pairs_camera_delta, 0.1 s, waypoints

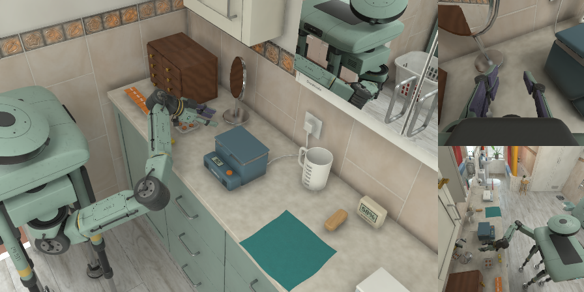R -29 -110 1680, 79 22 57, 25 73 -63, 50. Camera 1965, 0 -76 -65

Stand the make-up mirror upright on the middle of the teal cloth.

position x=+18 y=-32 z=+42 rotation rx=-2.5 ry=+0.2 rz=-7.8 grip=+1
